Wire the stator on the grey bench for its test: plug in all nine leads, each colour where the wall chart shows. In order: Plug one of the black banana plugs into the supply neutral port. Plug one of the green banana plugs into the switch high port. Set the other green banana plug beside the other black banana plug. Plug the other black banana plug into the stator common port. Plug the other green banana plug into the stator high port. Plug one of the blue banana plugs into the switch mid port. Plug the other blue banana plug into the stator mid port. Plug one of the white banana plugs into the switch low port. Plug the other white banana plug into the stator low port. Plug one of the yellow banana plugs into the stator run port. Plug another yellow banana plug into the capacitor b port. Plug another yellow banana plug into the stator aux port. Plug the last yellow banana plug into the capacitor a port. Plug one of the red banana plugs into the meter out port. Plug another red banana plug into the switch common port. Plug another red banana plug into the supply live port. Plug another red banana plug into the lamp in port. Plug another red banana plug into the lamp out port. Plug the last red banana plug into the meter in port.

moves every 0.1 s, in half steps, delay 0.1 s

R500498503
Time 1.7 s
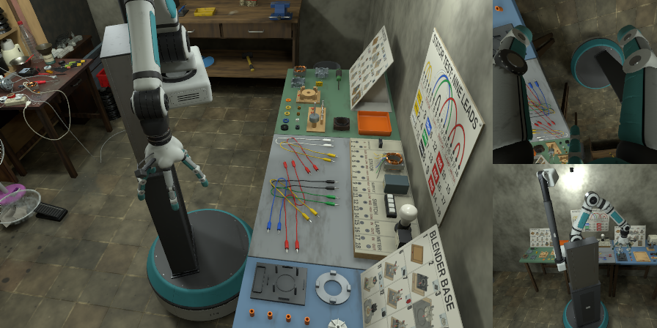C541 R433669429500600500477500597158t500410647i585472647m553573647r447573647l415472647e427537504

Ri502499499l498499499
Ri510497495l490497495
R502500501i519494489l481494489
Ri518494489l482494489
Ri516495489l484495489
Ri512496490l488496490
hold
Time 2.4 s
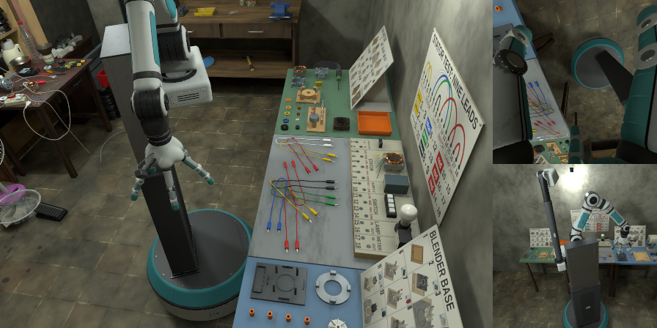C541 R433670429500600500477500597158t500410647i604466636m553573647r447573647l396466636e427537503

Ri505499496l495499496
hold
R500500503t500504500i501500500m498497500r502497500l499500500
R500502503t500507500m496494500r504494500
R500504503t500510500m494492500r506492500
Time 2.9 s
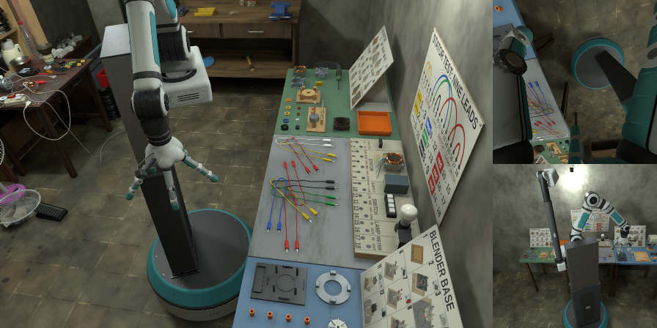C541 R433670429500600500477500597158t500412647i613463629m552571647r448571647l387463629e427537503

Rt500511500m494491500r506491500
Rt500509500m494491500r506491500
R502498501t500507500m494491500r506491500
Rt500505500m493491500r507491500
Rt500505500m493491500r507491500
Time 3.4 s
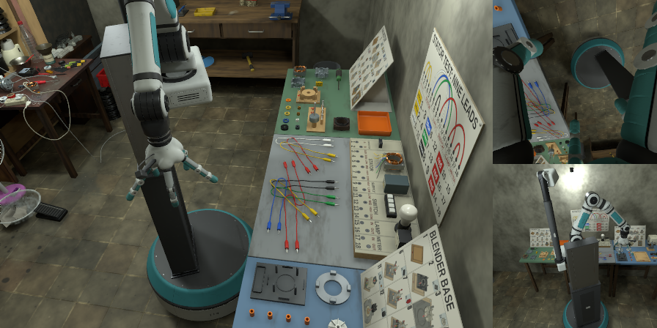C541 R433670429500600500477500597128t500427647i613464629m542558647r458558647l387464629e427537503

Rt500506500m493491500r507491500
R500498503t500507500m493491500r507491500
Rt500508500m493491500r507491500
Rt500508500m493491500r507491500
Rt500509500m493490500r507490500
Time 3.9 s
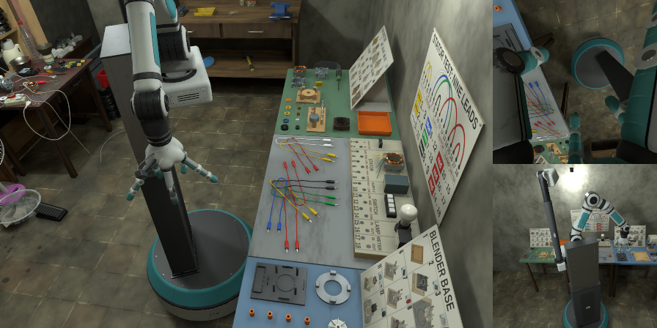C541 R433670430500600500477500597100t500437647i613464629m532545647r468545647l387464629e427537503

Rt500509500m493490500r507490500
Rt500509500m493490500r507490500
Rt500509500m493490500r507490500
Rt500510500m493490500r507490500
Rt500511500m493490500r507490500
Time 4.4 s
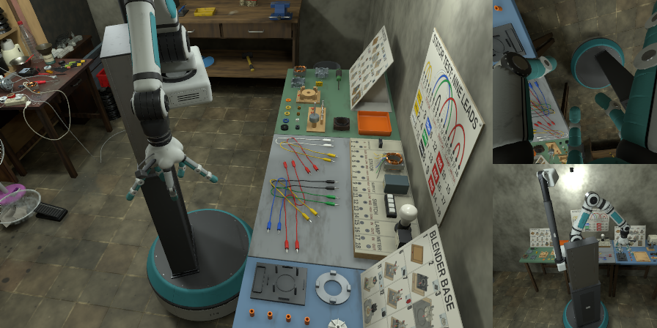C541 R433670430500600500477500597068t500450647i613464629m522531647r478531647l387464629e427537503

Rt500511499m496495499r504495499 B500498499
Rt500511499m496495499r504495499 B498493496
R502498501t500511500 B497487492
Rt500512500 B495480488
Rt500504499m497496499r503496499 B493474484
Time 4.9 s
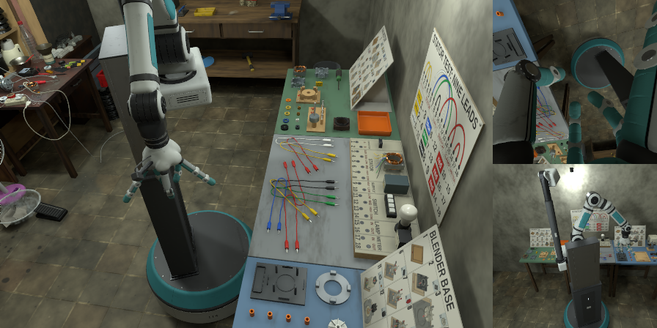C541 R431670426500600500479500598042t500467647i613464629m516522646r484522646l387464629e426537500

Rt500499500m501500500r499500500 B492469481
Rt500502500m500500501r500500501 B491464478
Rt500507498i499500500m498497498r502497498l501500500 B490459475
R501500498t500518492i497501503m491488493r509488493l503501503 B488455472
Rt500500501i500500499m500501500r500501500l500500499 B487452470
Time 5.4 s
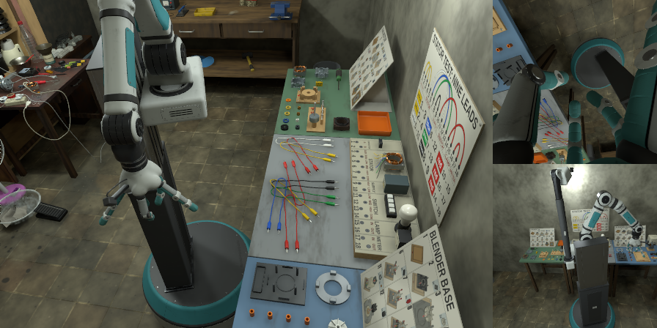C541 R421670404500600500487500599033t500474645i612464630m514520646r486520646l388464630e423537480

Rt500499501i501500499m500500501r500500501l499500499 B487450469
Rt500492505i501499499m505507504r495507504l499499499 B487449468
Ri502499498l498499498 B486447467
Rt500498501i504499496l496499496 B486447467
Ri502499498l498499498 B486447467
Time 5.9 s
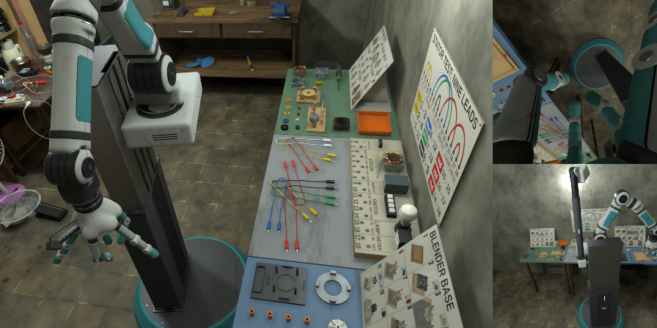C541 R403670374500600500499500600035t500474647i612464630m515520646r485520646l388464630e414537451

B486448468
B487450469
B488454471
B489457473
B490461476
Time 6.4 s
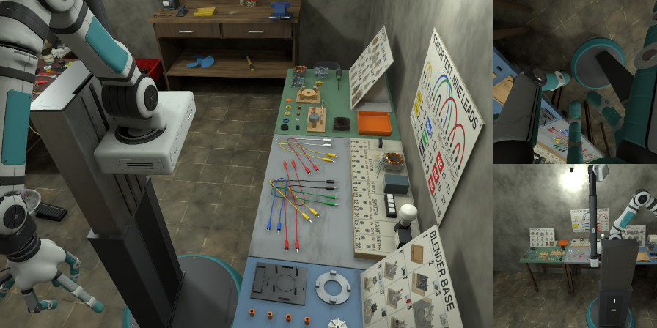C541 R382670348500600500511500599036t500474646i613463629m515521646r485521646l387463629e402537422

B491466479
B492471482
B494476485
B496482489
B498488493
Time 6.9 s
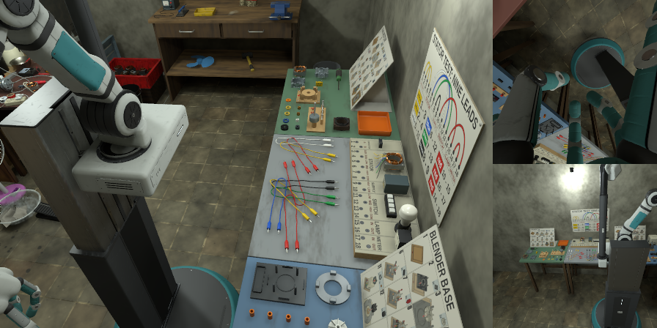C541 R367670333500600500518500598036t500474646i613463629m515521646r485521646l387463629e392537405

B499495496
hold
hold
hold
hold
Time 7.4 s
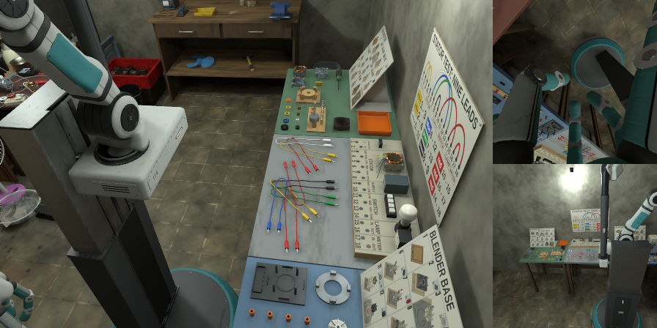C541 R366670332500600500519500598036t500474646i613463629m515521646r485521646l387463629e390537402

hold
hold
hold
R524506521498498493500
R547512544495496486500
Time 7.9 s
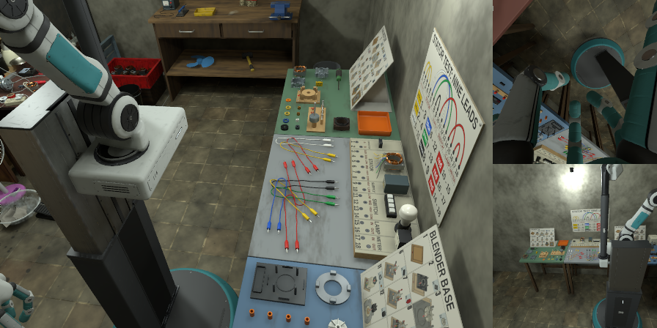C541 R366670332501600500519500598036t500474646i613463629m515521646r485521646l387463629e390537401

R565516560495488491500
R577518567497480498500
R586522575498478499500
R589524577500478497500
R591524578501476498500
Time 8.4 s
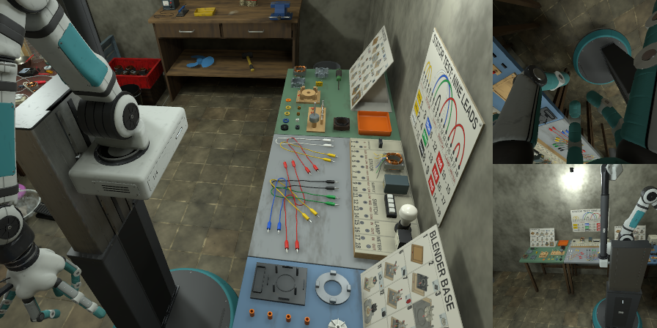C541 R386676350507600498504502600036t500474646i613463629m515521646r485521646l387463629e396533410

R591524578500474500500
R573520562503480500500
R537510531504490498500
hold
hold
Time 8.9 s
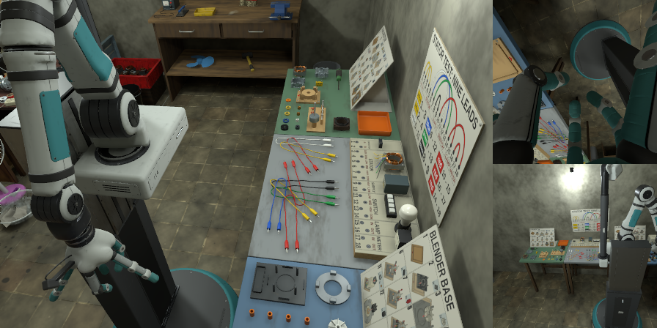C541 R404681364507600500487501599036t500474646i613463629m515521646r485521646l387463629e402531417

hold
hold
hold
R498500499
hold
hold
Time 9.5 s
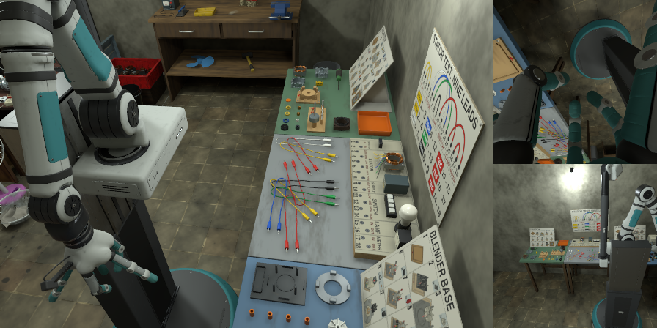C541 R403681364507600500488500599036t500474646i613463629m515521646r485521646l387463629e402531416

hold
hold
R502500501e500496490
Re499490479
Re499484469
Re498482463
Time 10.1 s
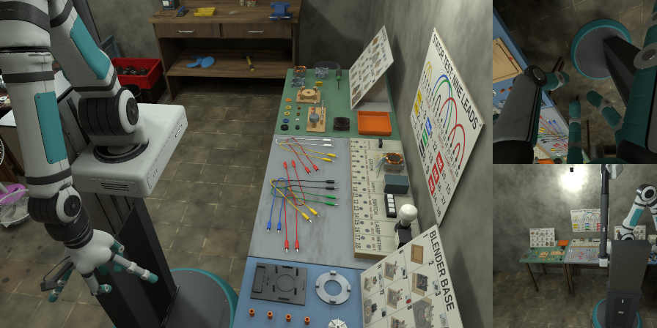C541 R403681364507600501488500599036t500474646i613463629m515521646r485521646l387463629e402530414

R500502500e498480458
Re497480455
R500500500e497480455
Re497480455
Re498482458
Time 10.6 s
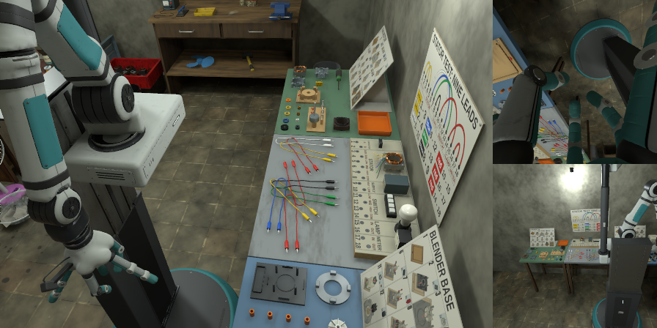C541 R403681364507600501487500599036t500474646i613463629m515521646r485521646l387463629e401525403

R502498501e498486463
Re498488470
R500496500e499492479
Re499494489
hold
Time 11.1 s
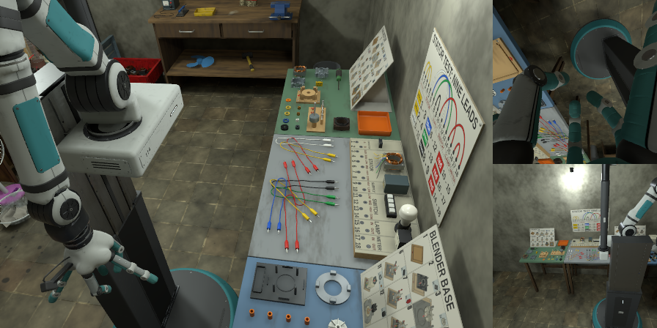C541 R403681364507600501487500599036t500474646i613463629m515521646r485521646l387463629e400521393

hold
R505500506
R522506520498496496500
R528508522498494496500
R517504514
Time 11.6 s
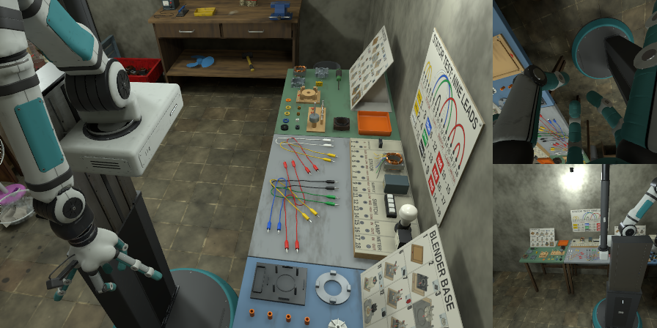C541 R406682366509600500486501599036t500474646i613463629m515521646r485521646l387463629e401521393

hold
hold
hold
hold
Re499498492
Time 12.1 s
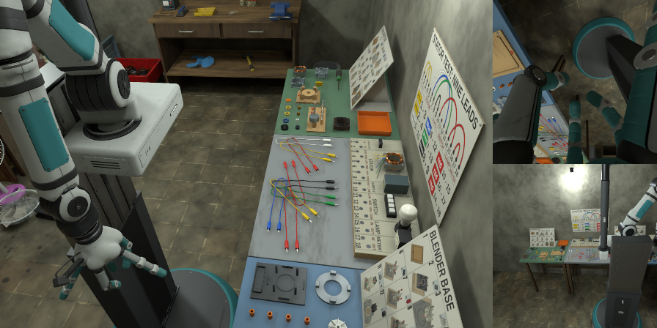C541 R407682367509600500485501599036t500474646i613463629m515521646r485521646l387463629e402521392

R500500500e499496482
Re498496476
Re500494474
Re500494474
Re498494476
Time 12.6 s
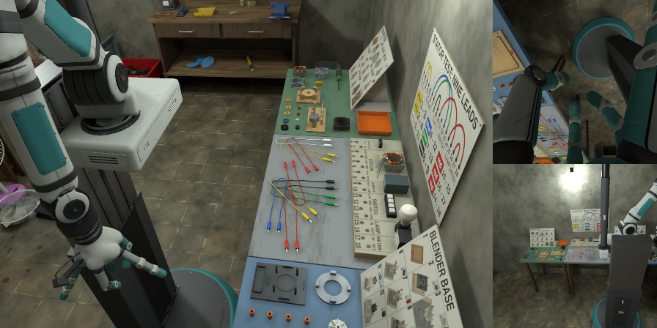C541 R407682367509600500485501599036t500474646i613463629m515521646r485521646l387463629e402520388

R500498500e499494482
R502496501e499496489
hold
hold
hold
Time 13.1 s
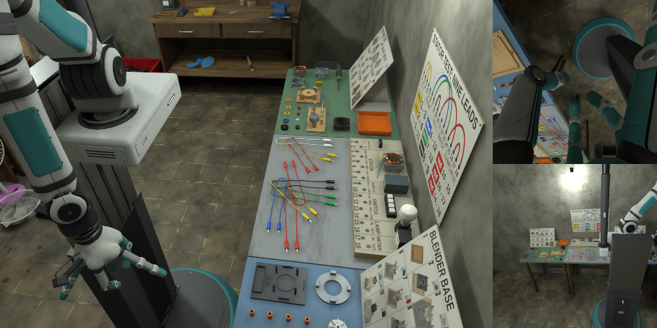C541 R407682367509600500485501599036t500474646i613463629m515521646r485521646l387463629e402519383

R518504516500494500500
R537510531500490500500
R535510530502490501500
R518504516
hold
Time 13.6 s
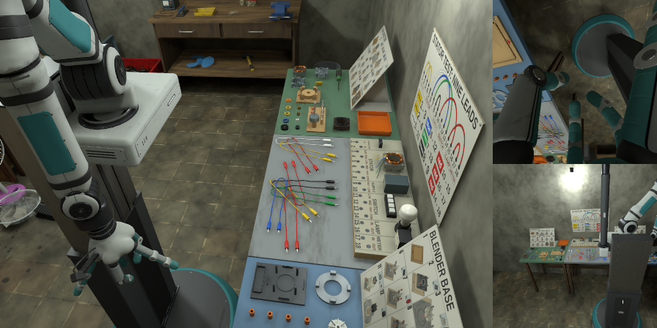C541 R413684372508600502479500598036t500474646i613463629m515521646r485521646l387463629e407520382

hold
hold
hold
R502500501
R506502502500498500500
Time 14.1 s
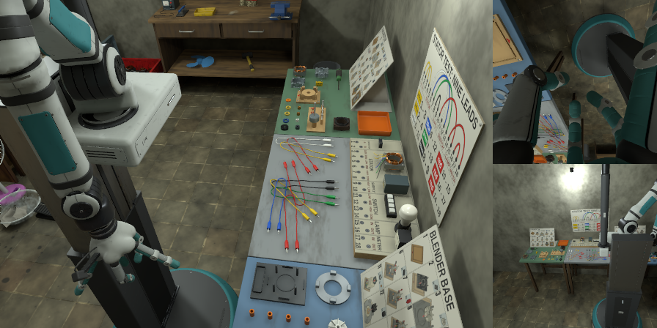C541 R413684372509600501479500598036t500474646i613463629m515521646r485521646l387463629e407520382

hold
R503500502
hold
hold
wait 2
R505500504501498498500
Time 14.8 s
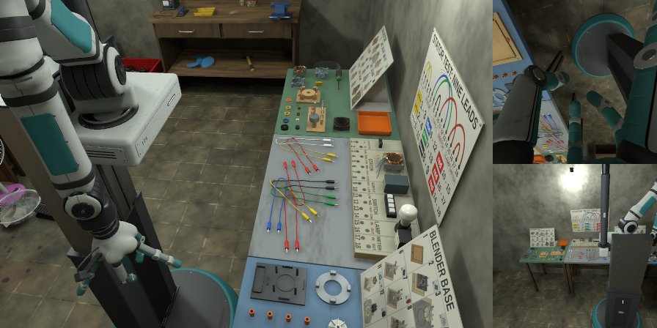C541 R414684372509600502478500598036t500474646i613463629m515521646r485521646l387463629e408520382

hold
R503500502
hold
hold
hold
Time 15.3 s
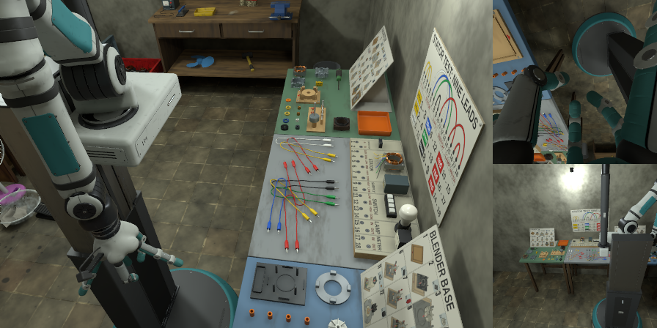C541 R415684373509600502477500597036t500474646i613463629m515521646r485521646l387463629e408521382

hold
R499500502
hold
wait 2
R505500504
hold
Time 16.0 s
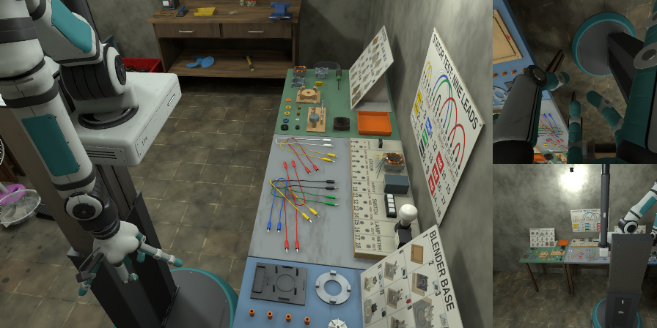C541 R415684373509600502477500597036t500474646i613463629m515521646r485521646l387463629e408521381

hold
R499500502
hold
hold
R517506511500490503500
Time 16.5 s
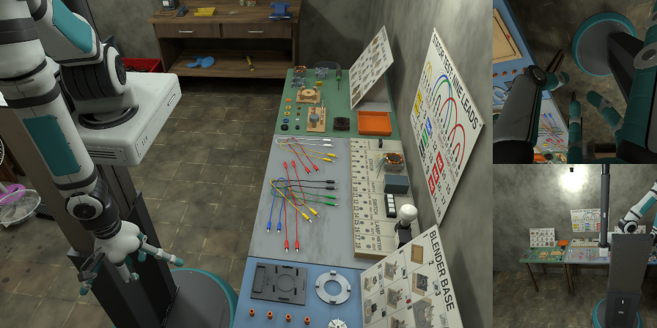C541 R415685373509600502477500597036t500474646i613463629m515521646r485521646l387463629e409521381

R519508512500488503500
hold
hold
hold
R514506511500492503500
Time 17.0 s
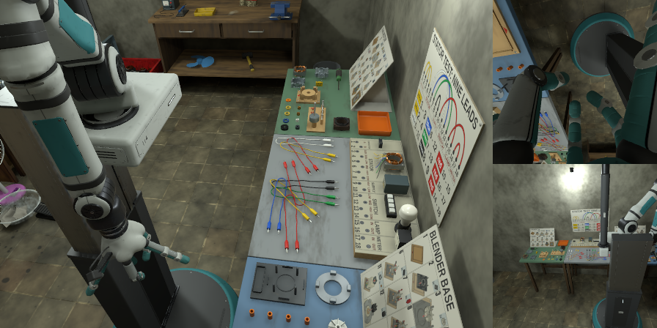C541 R418686375508600503472499596036t500474646i613463629m515521646r485521646l387463629e412522380

R517508514500490503500
R509504507
hold
hold
hold
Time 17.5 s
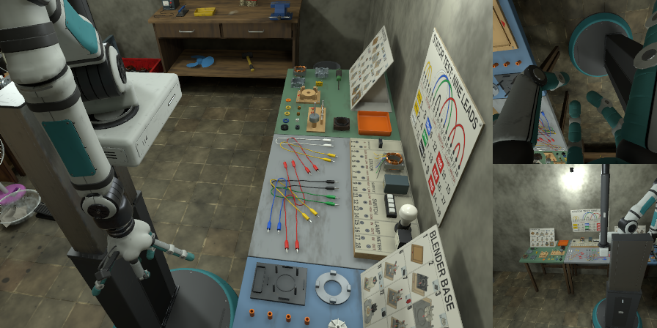C541 R420687376506600504468498595036t500474646i613463629m515521646r485521646l387463629e415523380

hold
R511506509500494500500
R514506511499492502500
R508502506499496502500
hold
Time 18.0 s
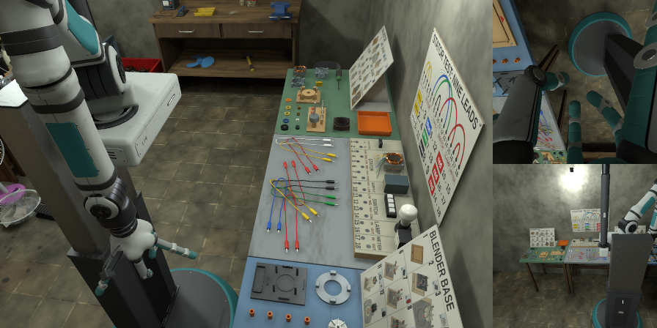C541 R421688377506600505465498594036t500474646i613463629m515521646r485521646l387463629e417524379

R499500502
hold
hold
Rt500498500m501502500r499502500
Rt500494500m504505500r497505500
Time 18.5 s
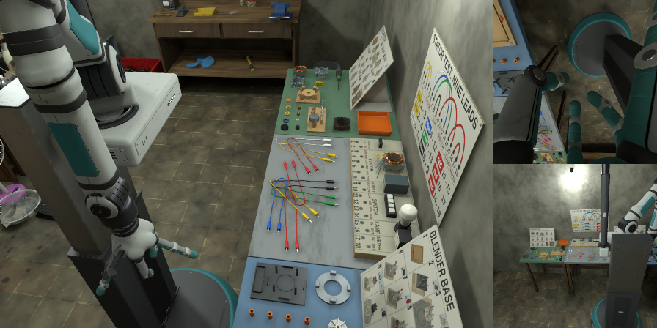C541 R422688377506600504465498594036t500474646i613463629m515521646r485521646l387463629e417524379

Rt500492500m505507500r495507500
hold
Rr497503500
Rm501501500
hold
hold
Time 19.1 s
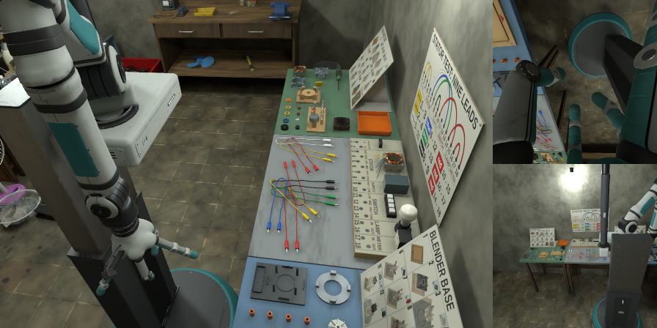C541 R422688377506600504465498594053t500466646i613463629m520528646r480528646l387463629e417524379

R501500498t500503500m498497500r502498500
R501500498497500500500t500505500m497496500r503496500
hold
Rt500505500m497496500r503496500
Rt500504500m497496500r503496500
R500500500t500508497i499501501m496494498r504495498l501501501
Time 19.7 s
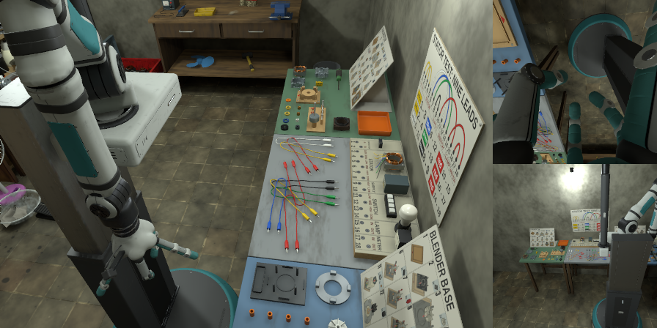C541 R422688377505600504465498594042t500472646i613463629m517523647r483523646l387463629e417524379

Rt500501500i500501500m500499500r500499500l500501500
Rt500504499m498497499r502497499
Rt500510496i497501503m494492496r506492496l504501503
Rt500501500i500499500m499499500r501499500l500499500
Rt500496502m502503502r498502502l499499499
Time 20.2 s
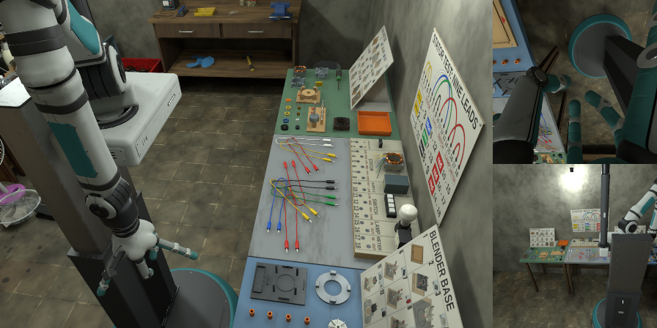C541 R422688377505600503465499594024t500481644i612464630m512517644r488517644l389464631e417524379

Rm504505503
R500500500497498500500i501500499
Rl499500499
Rt500499500r500501500
hold
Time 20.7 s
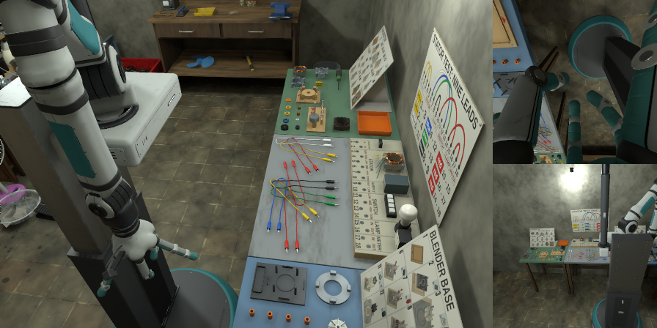C541 R422688377505600503464499593035t500474647i611464631m515521647r485521647l389464631e418524379

hold
R500498500
Ri502499498
hold
hold
R500500500499498502500i501500499
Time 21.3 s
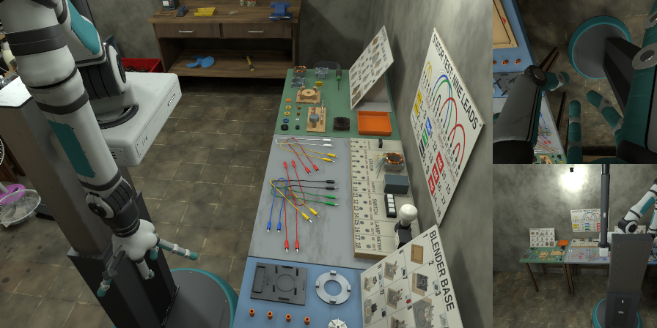C541 R422688377505600502464500593036t500474647i612463630m515521647r485521647l389464631e418524379

R501500498
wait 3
Ri502499498
R502498501
R502498501499498502500
Ri501500499
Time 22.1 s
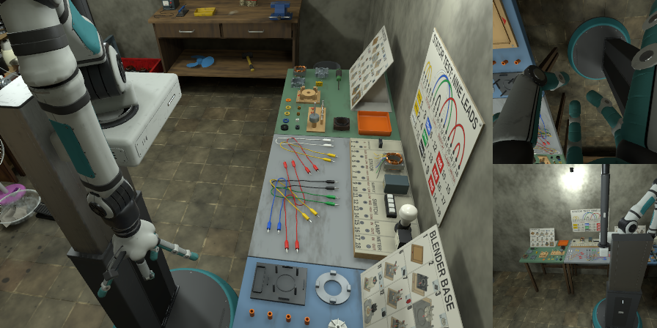C541 R422688376505600502463500593036t500474647i612463630m515521647r485521647l389464631e418524380

hold
hold
R500500500498500499500
R503500500498498499500
R507500498498492499500i502499498
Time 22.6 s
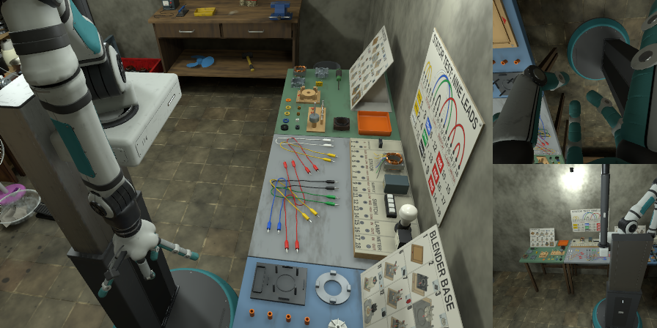C541 R423688376504600502462500593036t500474647i611464631m515521647r485521647l389464631e419524380

R513502493498484499500
R520502490497478498500
R527504488497472498500i501500499
R533504487495464496500
R539504485494458495500
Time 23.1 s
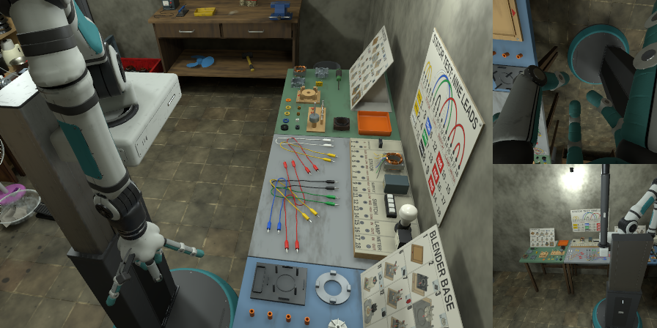C541 R427689374506600500447503585036t500474647i613463629m515521647r485521647l389464631e422525380

R548506484494454495500
R555506485494448495500
R562506485492440494500i502499498
R570506488491434493500
R576508493489430494500
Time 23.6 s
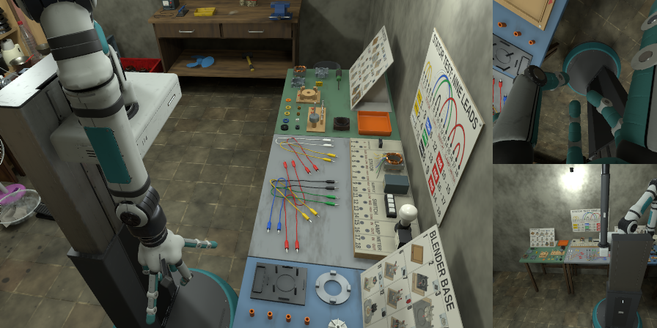C541 R441691369510599498414510551036t500474647i611464631m515521647r485521647l389464631e430527380

R584508497488424493500i501500499
R591506500489418491500
R596506506487412490500
R602506516486406489500
R610504525483398489500
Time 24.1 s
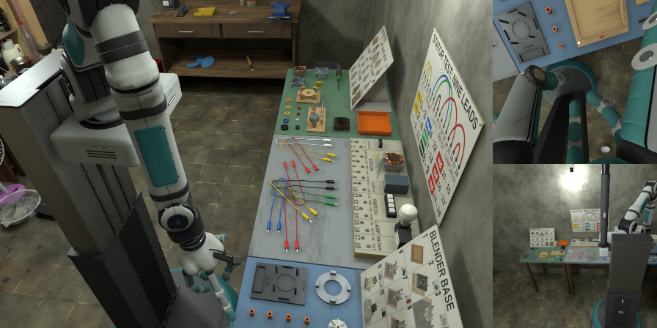C541 R466693368518598498404517477036t500474647i612464630m515521647r485521647l389464631e443531384

R613504534483392489500i502499498
R614504546481388488500
R612502554481384485500
R609502565479380484500i500500499
R605502574479378484500
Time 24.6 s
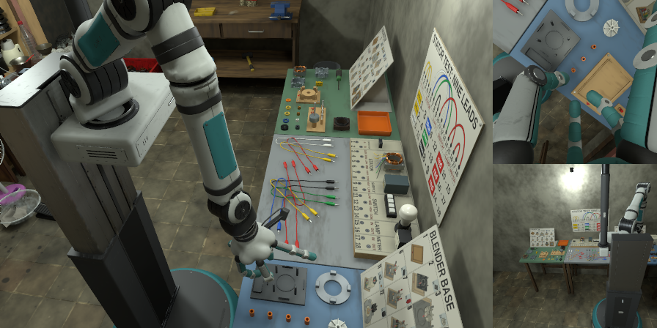C541 R497695379527596506475513404036t500474647i613463629m515521647r485521647l389464631e459537393

R599502582478378486500
R591500588478378483500i503499497
R582502594478378483500i504499496
R575502599478378483500i504499496
R568502601478378483500i504499496
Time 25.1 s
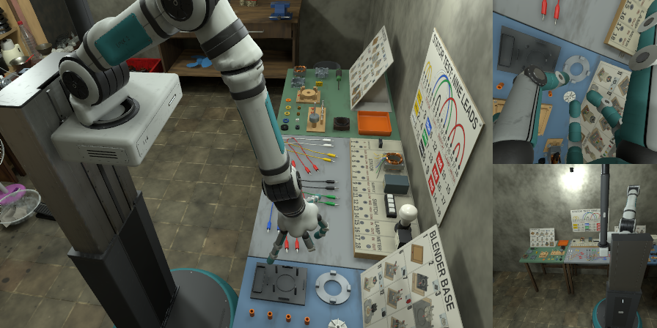C541 R524696402526595518580489441036t500474647i610464632m515521647r485521647l389464631e472542407

R560502605481380482500
R553504605481382482500i504498496
R544504603481384482500
R537504602481386482500
R532502599481388482500i502500498
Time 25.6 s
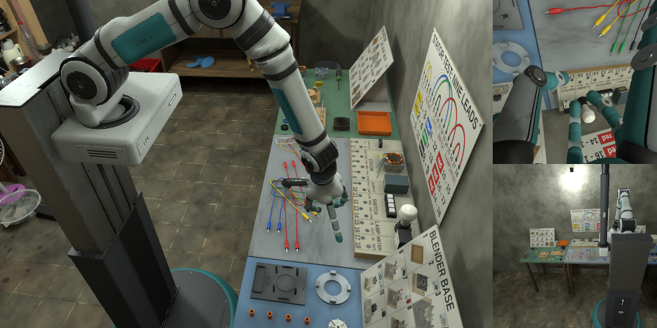C541 R541698431516596523582474551036t500474647i612464630m515521647r485521647l389464631e481548425

R528502595481392485500i501500499
R524502592481398485500
R520502589483402486500
R516500583484406488500
R514500579484412488500
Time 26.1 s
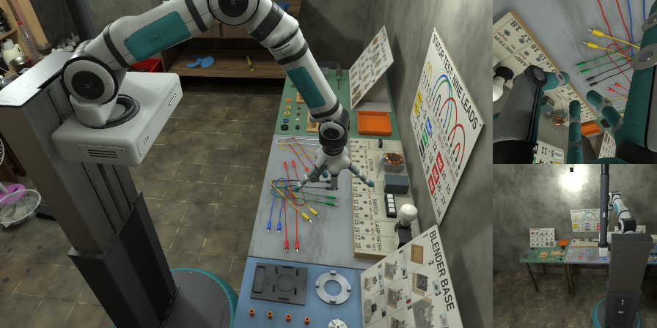C541 R549699458508598517494483598036t500474647i612464630m515521647r485521647l389464631e484554443

R512500575483418489500
R510498571485422491500
R508498565486428492500
R507496559486436492500
R504496554488442493500
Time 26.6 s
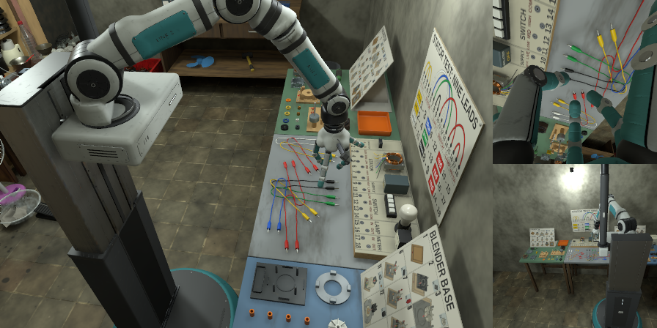C541 R553700478507599507425500566036t500474647i612464630m515521647r485521647l389464631e484559458

R503494548488448493500
R504494541491456493500
R503494535492464494500
R501496528492470497500
R500496523494476498500
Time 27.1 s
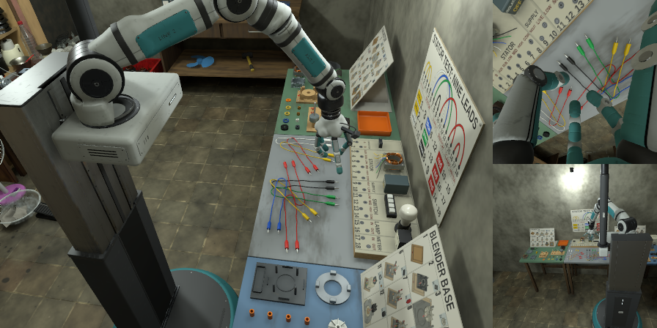C541 R554699491511599501404511524036t500474647i612464630m515521647r485521647l389464631e482561467

R501496516497484498500
R498496509498490499500
hold
R497498498
hold
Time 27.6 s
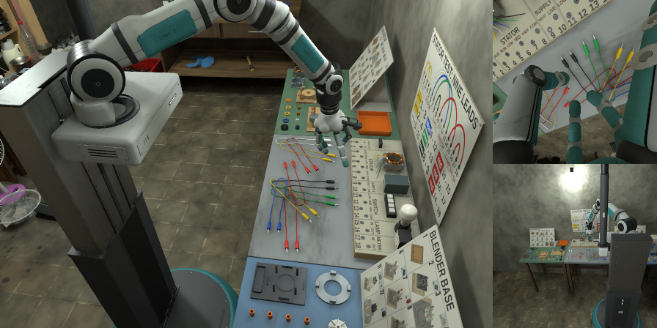C541 R555699495512599499401512510036t500474647i612464630m515521647r485521647l389464631e481562469

hold
hold
hold
R497496498
R495496496
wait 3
R497500498
R497508498e500512500
